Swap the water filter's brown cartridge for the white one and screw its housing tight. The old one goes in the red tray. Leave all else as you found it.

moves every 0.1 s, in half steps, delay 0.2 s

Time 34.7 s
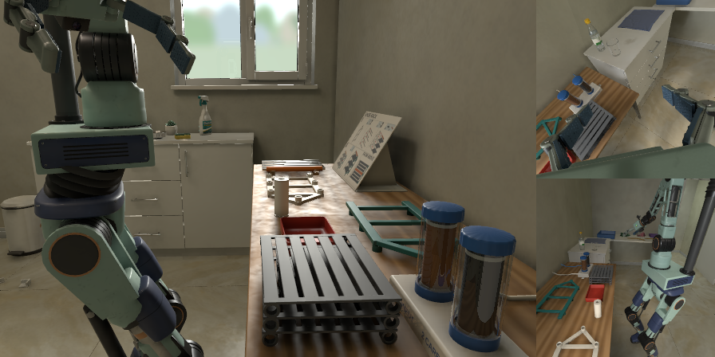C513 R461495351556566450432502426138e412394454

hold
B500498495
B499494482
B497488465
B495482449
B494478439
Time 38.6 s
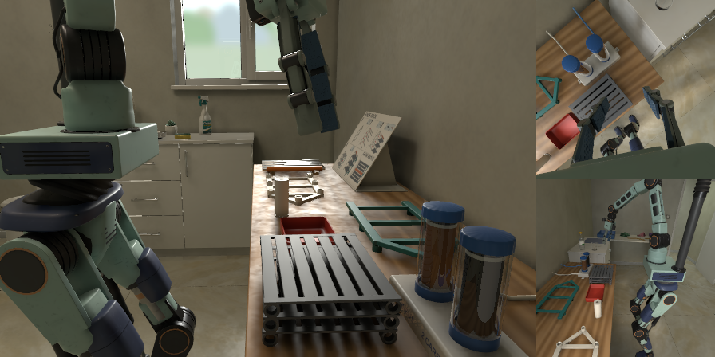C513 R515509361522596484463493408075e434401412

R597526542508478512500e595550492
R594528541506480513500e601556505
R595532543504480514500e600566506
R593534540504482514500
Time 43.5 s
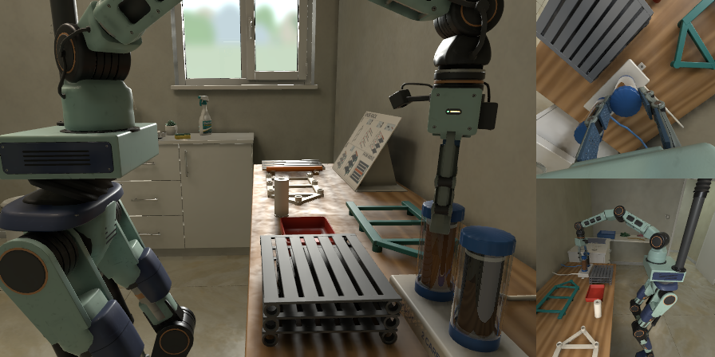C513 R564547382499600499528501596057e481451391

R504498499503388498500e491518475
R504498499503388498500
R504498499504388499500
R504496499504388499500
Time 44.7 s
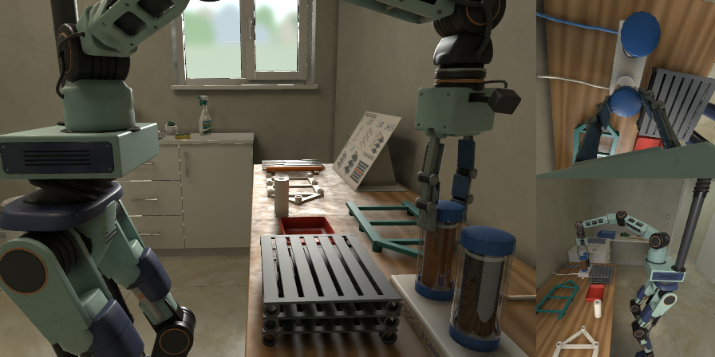C513 R564546381499600500417500444057e478458383

R503488501501396497500
R502488499502436499500
R502488499502476499500
hold
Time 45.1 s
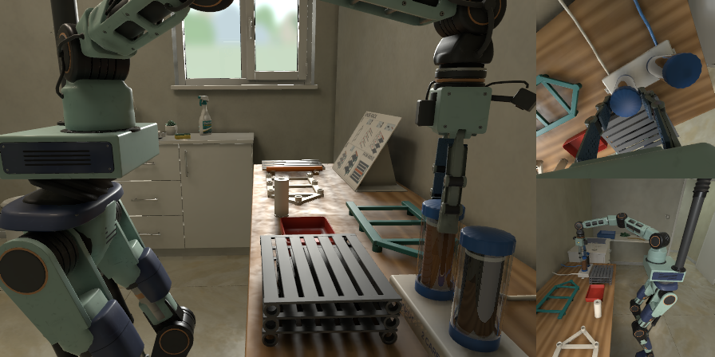C513 R564546382499600499490499400057e478462380

hold
R498498501500500500500
hold
hold
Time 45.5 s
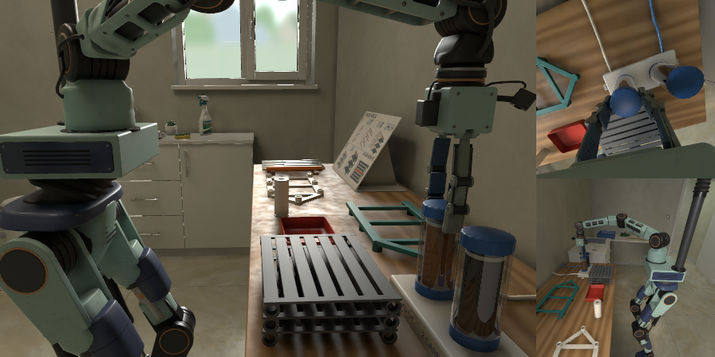C513 R564546382499600500495500400057e478462380

hold
R500500500500500500500
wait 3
R500500500500500500513
hold
hold
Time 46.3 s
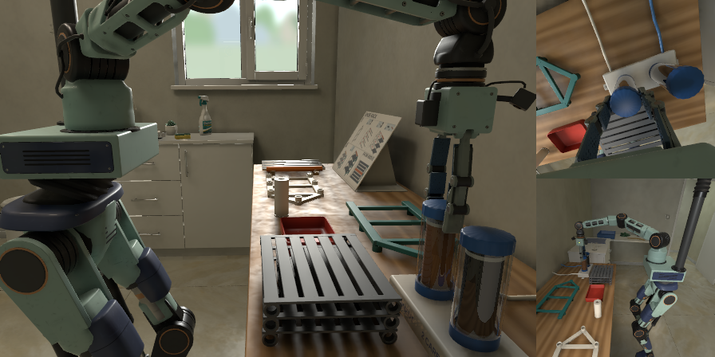C513 R564546382499600500496499400057e478462381

hold
hold
R500496500501532497500
R500492500501580497500
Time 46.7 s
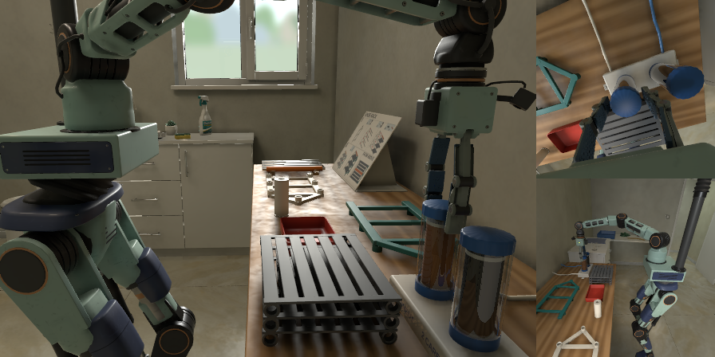C513 R564546382499600500496499400070e478462381

R502490499500608500500
R503496501501616502500e505488511
R503500501500618500500
R500502500498618501500
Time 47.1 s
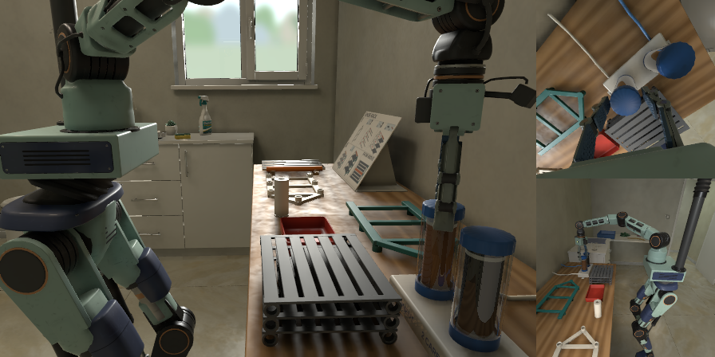C513 R564545382500600500450500414070e478459382

R498500501499616503500e505490511
R500500500500616500500
R499502498500614500500
R499500503500616500500
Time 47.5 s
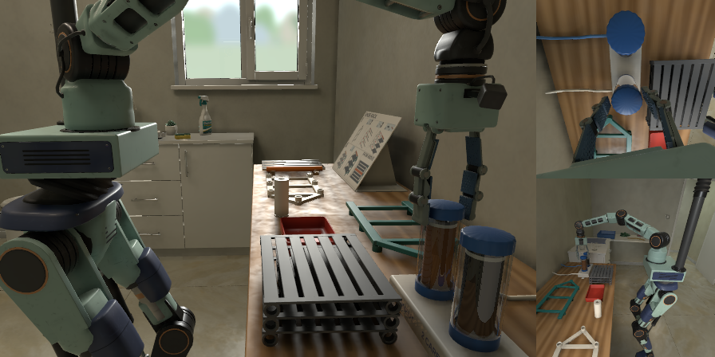C513 R564545382500600500401500484070e479457384

R501500502498616501500e504490514
R499500498499616503500
R499502498501616502500
R501500502500618500500
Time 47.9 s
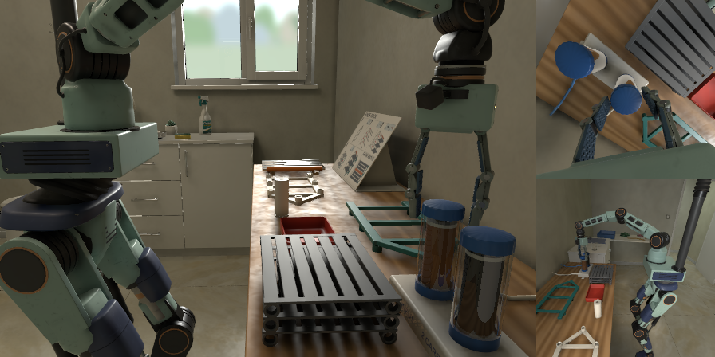C513 R564545382500600500424501565070e479453387

R500500500498616501500
R500500500498614501500e504488514
R500502500500616500500
R500502500500616500500
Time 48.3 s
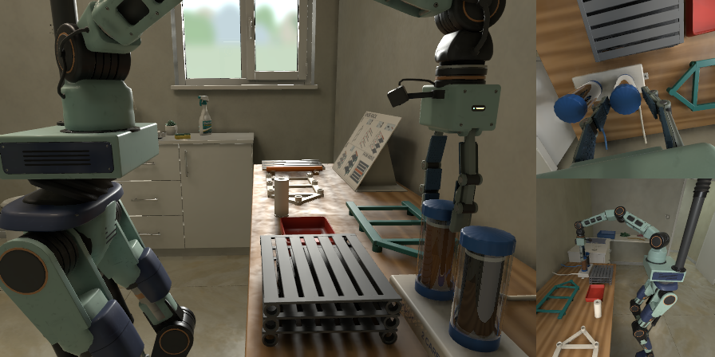C513 R564545382500600500501500600070e481450391

R500500500498616501500
R500500500498616501500
R498502501500616500500e505492516
R500502500500616500500
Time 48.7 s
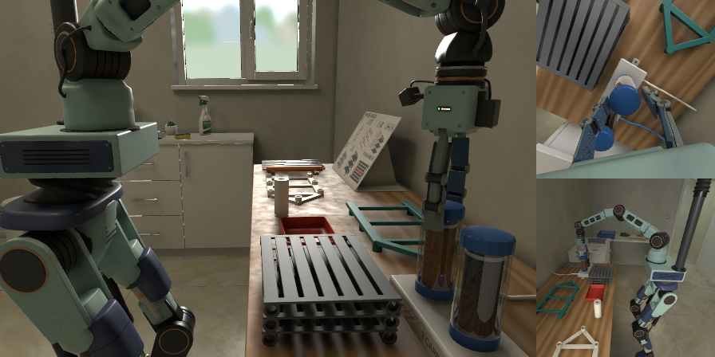C513 R564546382500600500577500564070e482448395

R499500498498616501500
R500500500498616501500
R500500500500618500500e507494517
R500500500500616500500
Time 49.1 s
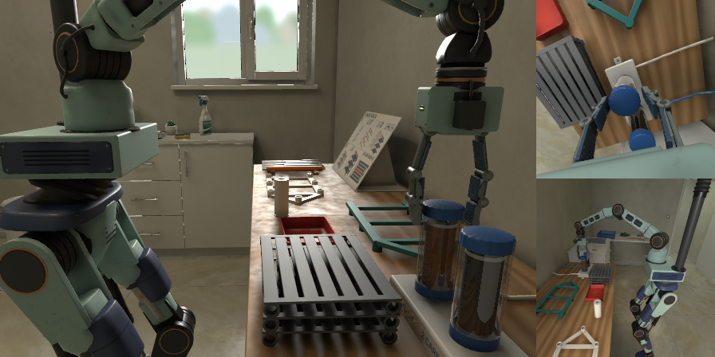C513 R564546382500600500596500471070e484445401

R500502500498616501500
R501502502498614501500
R500502500498604501500
R499500498500584500472
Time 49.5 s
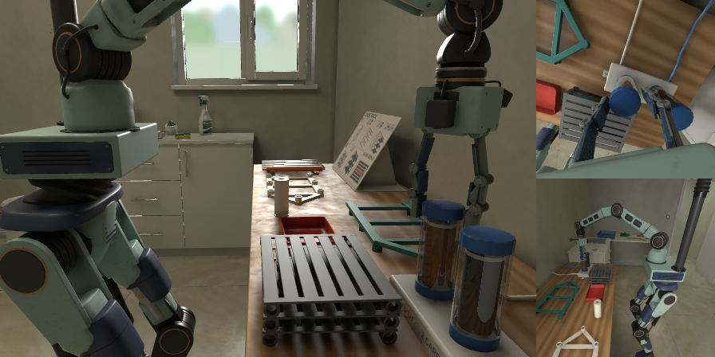C513 R564546382500600500550500413070e485445404

R500500500500554500500
R500500500500522500500
hold
hold
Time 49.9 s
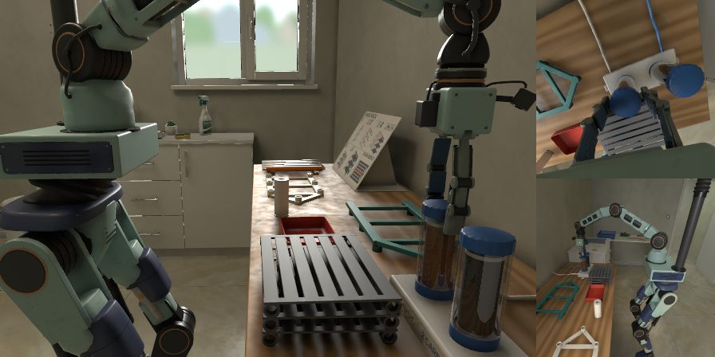C513 R564546382500600500487500401058e487444408

hold
hold
hold
R500500500500454500500
R500500500500406500500
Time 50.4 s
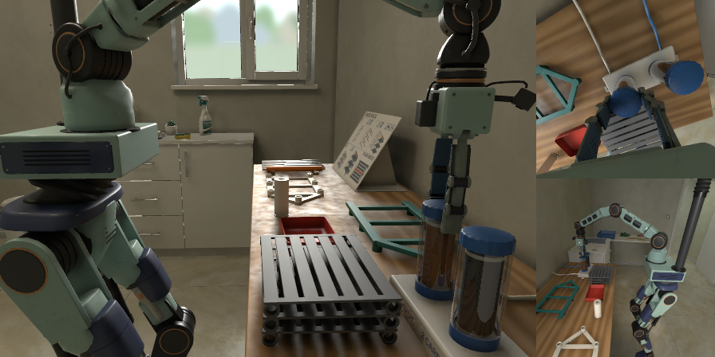C513 R564546382500600500487500401057e487444408

R500500500500388500500
R500500500502386499500
R499500498502386499500e489504472
R499500498502386499500
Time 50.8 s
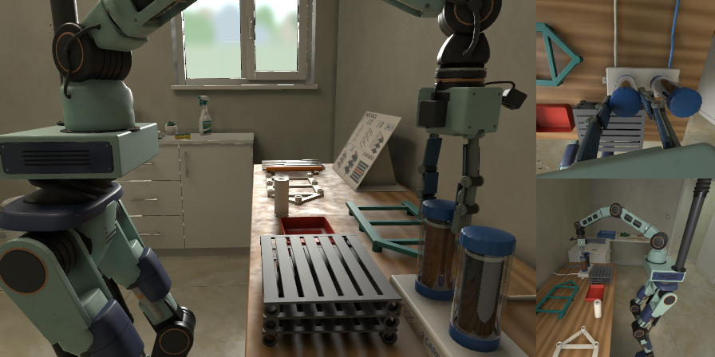C513 R564546382500600500540500409057e486444406

R499500498502388499500
R501500497502390499500
R501500497502386499500e491510472
R501500497502386499500
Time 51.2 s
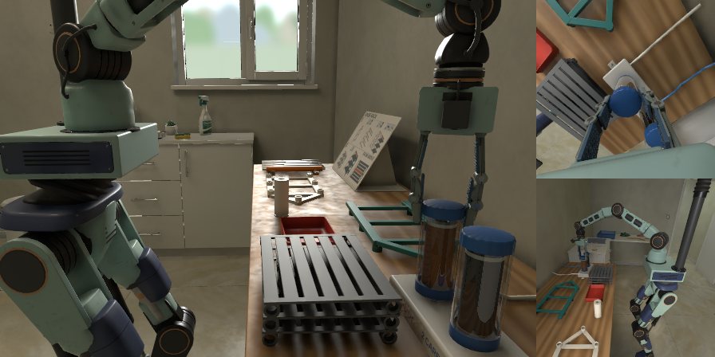C513 R564546382500600500598500480057e484445400

R502498499502388499500
R503498498502388499500
R503498498502388499500e492514477
R503498498501386497500
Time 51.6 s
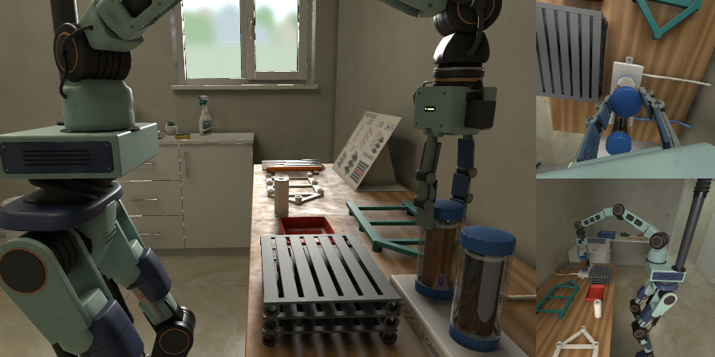C513 R564546382500600500580500560057e482447395

R503498498501388497500
R504498499502386499500
R504498499503388498500e492516477
R504498499503388498500
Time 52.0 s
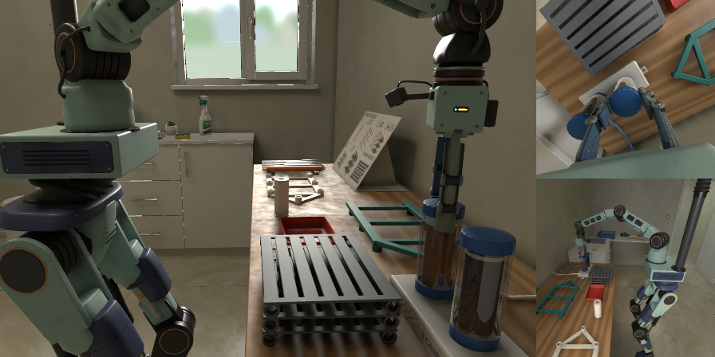C513 R564546382499600499518501598057e481449392

R504498499503388498500
R506498501504388499500
R506496501504386499500e494522480
R506496501504386499500
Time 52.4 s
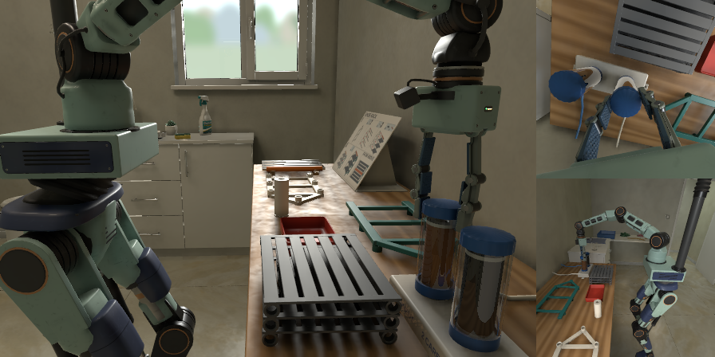C513 R564546381500600498431501572057e480452388

R504494502504386499500
R504494502503388501500
R504492502503386501500
R504492502501386502500e501522490
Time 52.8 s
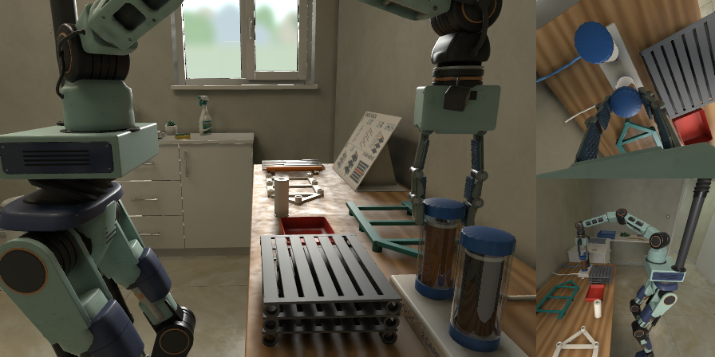C513 R564546381501600499400501507057e478455384

R504490502501386502500e501524490
R504490502500388500500
R501488502500388500500
R501488502500394500500
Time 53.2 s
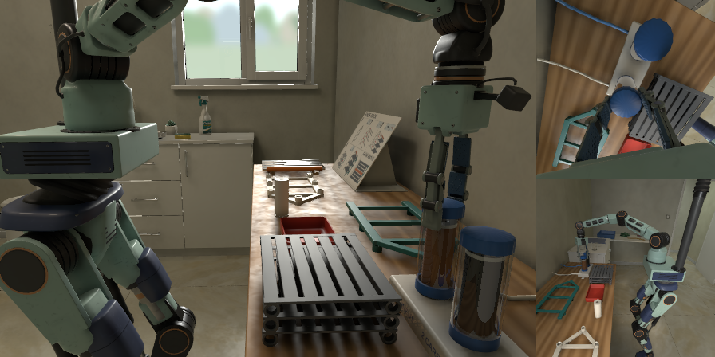C513 R564546381500600500429500429057e478459382

R501488502500434500500
R501488502500476500500
hold
hold
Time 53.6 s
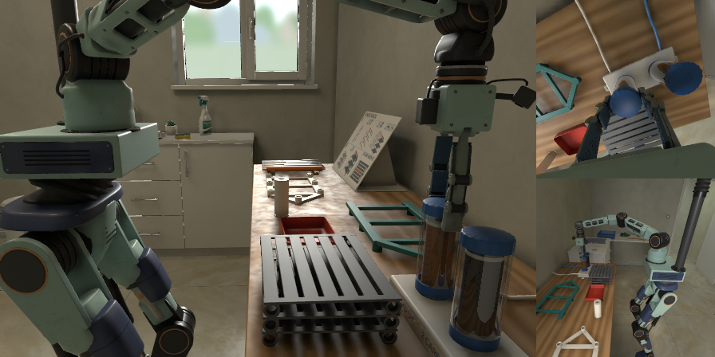C513 R564546382500600500491500400057e478461381

R498498501
hold
hold
hold
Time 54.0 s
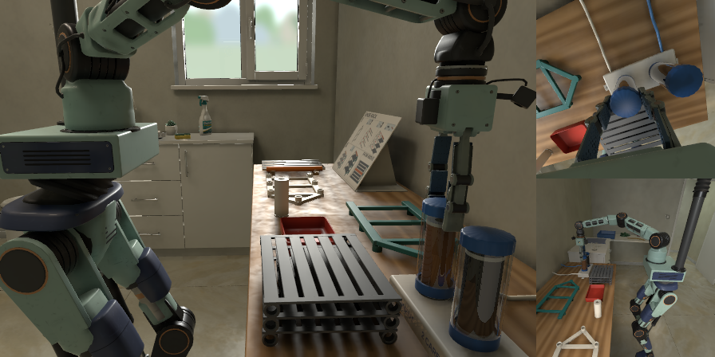C513 R564546382500600500493500400057e478461381

R500500500
hold
hold
hold
R500500500500500500513
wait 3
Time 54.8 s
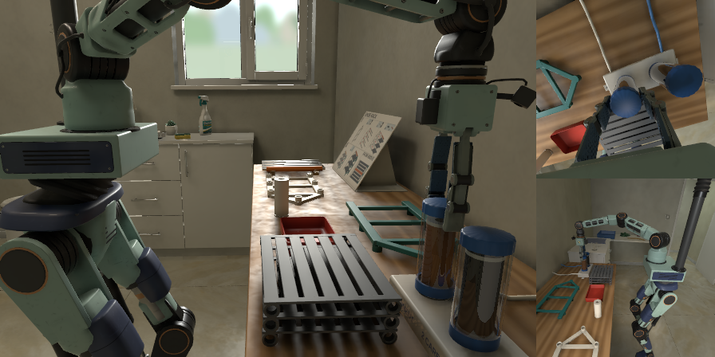C513 R564546382500600500493500400063e478461381

hold
R500496500500530500500
R500490500500578500500
R500490500500608500500
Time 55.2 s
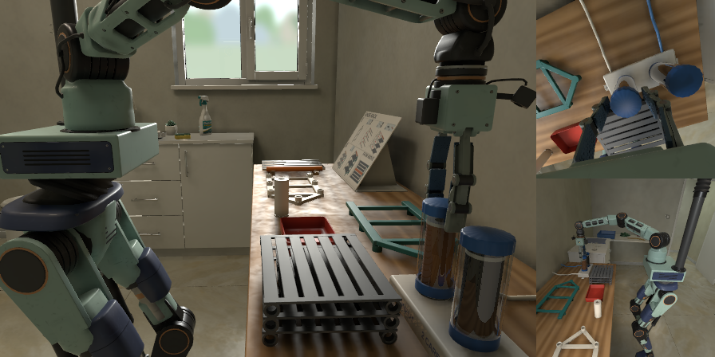C513 R564546382500600500490500400070e478461381

R500496500500616500500e503486508
R501500502500618500500
R498502501498614501500
R498502501498614501500
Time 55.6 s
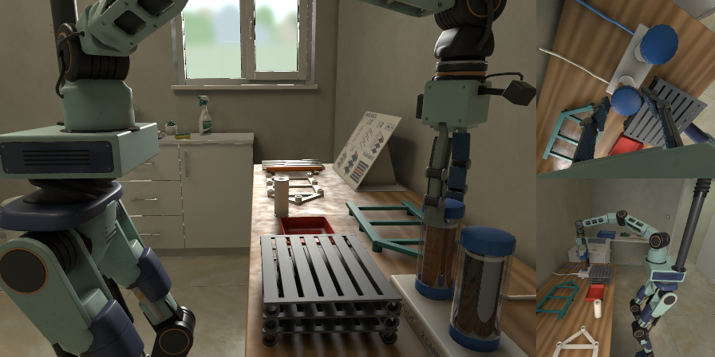C513 R564544381500600500422500437070e478457383

R500500500500618500500e504488509
R500500500500616500500
R500500500501616502500
R500500500501616502500
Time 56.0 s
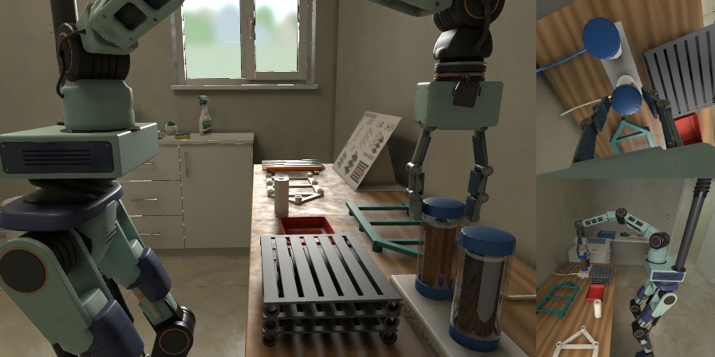C513 R564544382500600500402500519070e479454385

R500502500498616501500e504490514
R500502500498618501500
R500500500500616500500
R500500500500616500500
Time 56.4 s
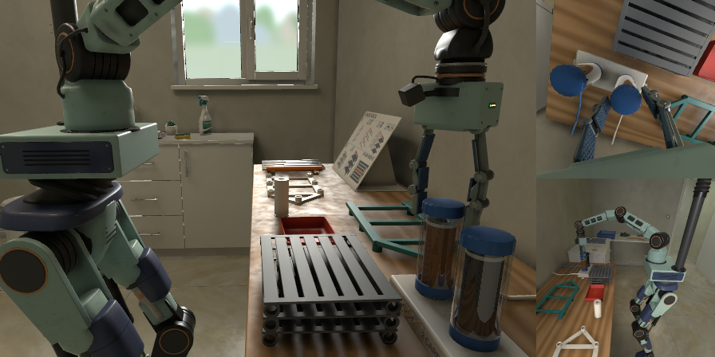C513 R564545382500600500451500587070e480451389

R500500500498616501500
R500500500499614503500e507492517
R500502500500616500500
R499502498500614500500
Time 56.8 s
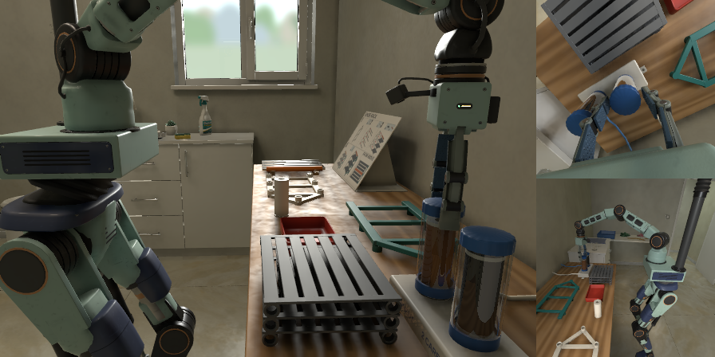C513 R564545382500600500536500593070e481448393

R500500500498614501500
R500500500498616501500e508494519
R500502500500616500500
R499502498500616500500
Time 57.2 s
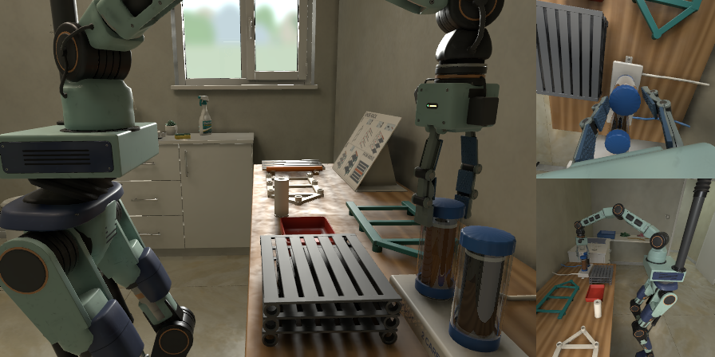C513 R564545382500600500594500533070e483446397

R500500500498616501500
R501500502498616501500
R500502500500616500500e508496519
R499502498500616500500
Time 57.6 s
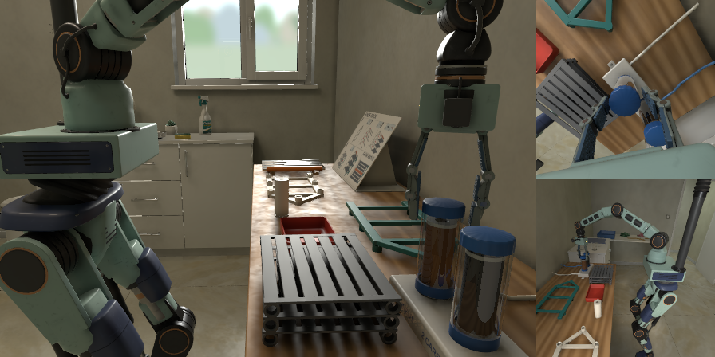C513 R564545382500600500586500449070e485445402

R499500498498616501500
R501500502498602501500
R500500500498586501472
R499500498500556500500e502498506
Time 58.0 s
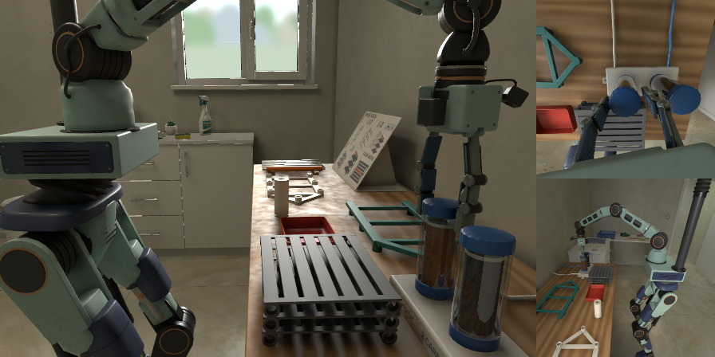C513 R564545382500600500517500402070e486444407

hold
R500500500500504500500
hold
hold
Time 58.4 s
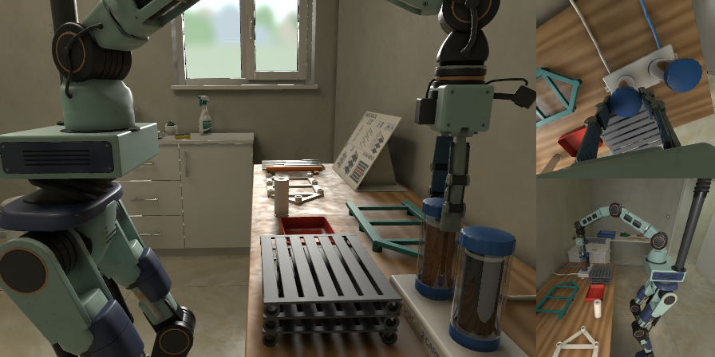C513 R564545382500600500484500401057e487443409

hold
hold
R500500500500452500500
R500500500500406500500
R500500500500388500500
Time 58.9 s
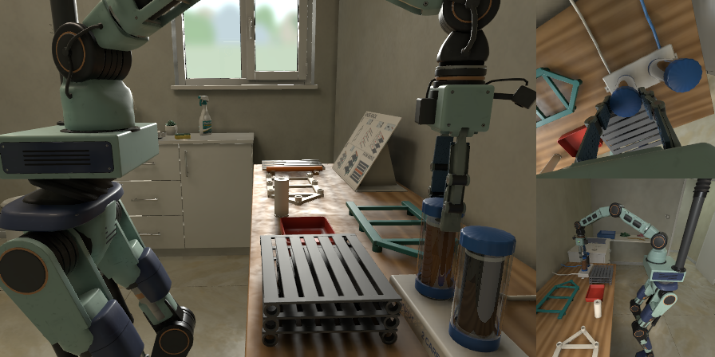C513 R564545382500600500488500401057e487443409

R499500498500388500500e489504472
R499500498502386499500
R501500497502386499500
R501500497502388499500
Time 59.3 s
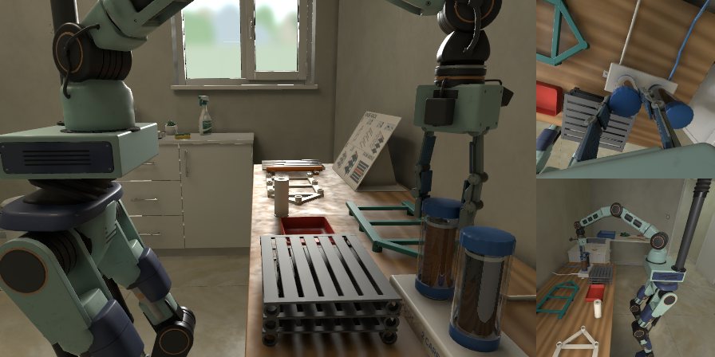C513 R564545382500600500565500424057e486444405

R501500497502388499500
R501500497502388499500
R502500499502390499500e492510474
R503500498502386499500
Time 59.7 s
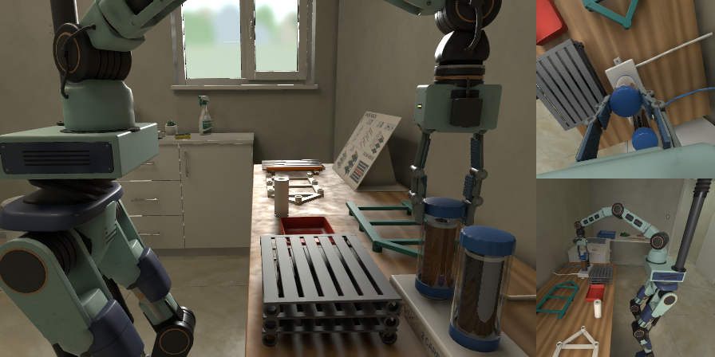C513 R564545382500600500600500498057e484445400

R503500498502386499500
R503498498502388499500
R503498498502388499500
R504498499502388499500e491514475
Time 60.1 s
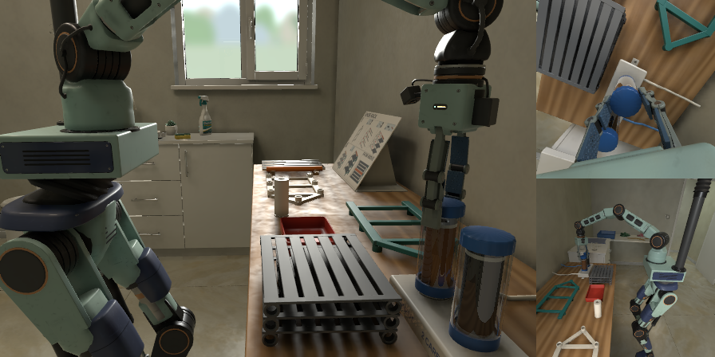C513 R564545382500600500567501574057e482447396

R504498499503388498500
R504498499503388498500
R504498499503388498500
R504498499503386498500
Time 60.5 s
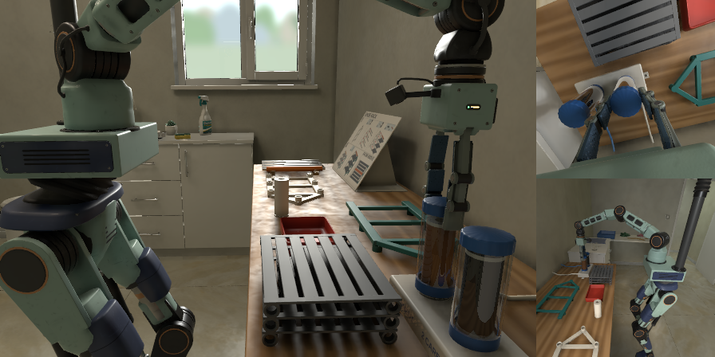C513 R564545382499600499480501598057e481450391

R506498501503386498500e493518478
R506496501504388499500
R506496501504388499500
R504494502503388501500
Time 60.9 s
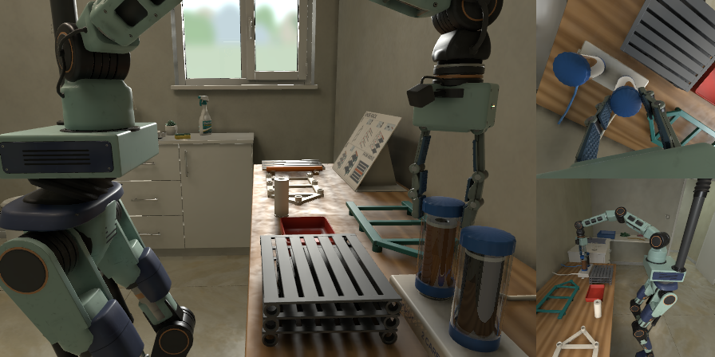C513 R564545381500600499413501550057e479453387

R504494502503388501500
R504492502503388501500e496520486
R504492502502386499500
R503490501502388499500
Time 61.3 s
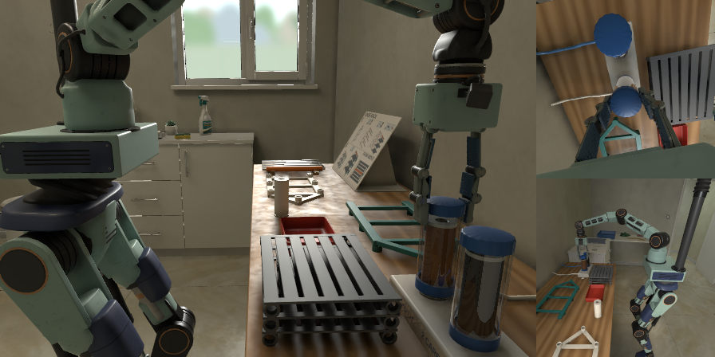C513 R564545381500600499402500478057e478454385

R503490501502388499500
R503488501502386499500
R503488501502394499500e496514491
R503488501501434497500
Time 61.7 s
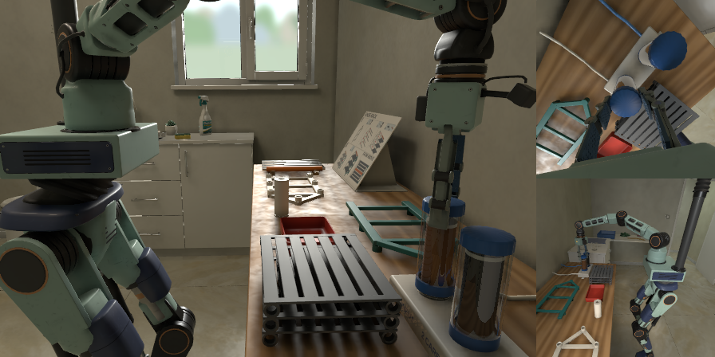C513 R564545381499600500451499413057e478458382

R498492501502476499500
R498500501
hold
R501496502500500500500
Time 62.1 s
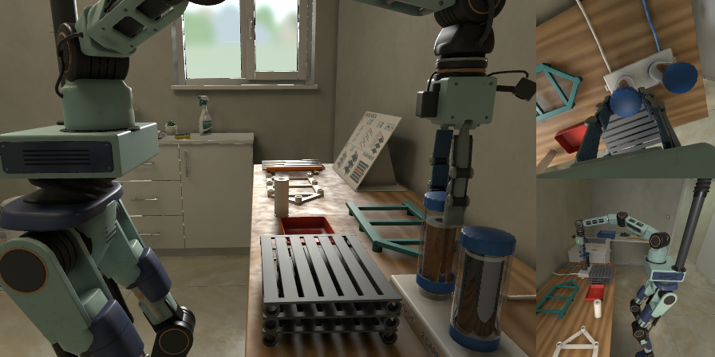C513 R564543381500600500489500401057e477460381

R500478500
R500456500
R498434501
R500420500
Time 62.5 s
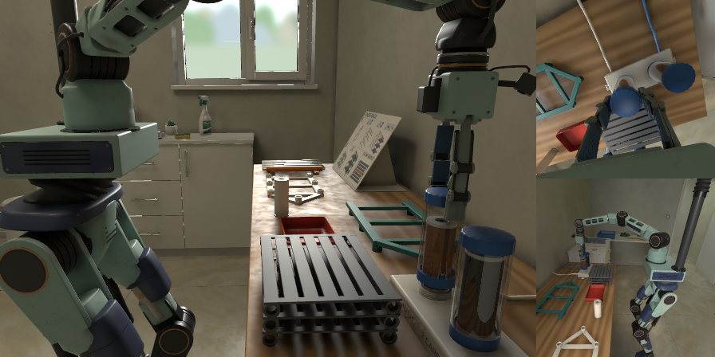C513 R564540381500600500490500401057e477459381

R500410500
R498406501500502500500
R498408511500516500500e499468520
R497416528498536501500e501468523
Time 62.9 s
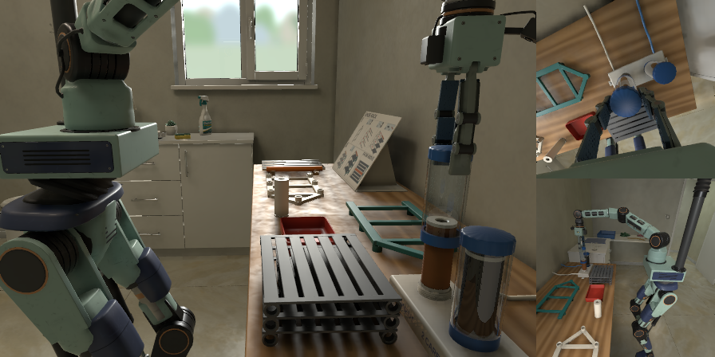C513 R564522382500600500489500401057e476452384

R493456562499564503500
R488502587498586501500
R486536593500596500500
R487550583500598500500
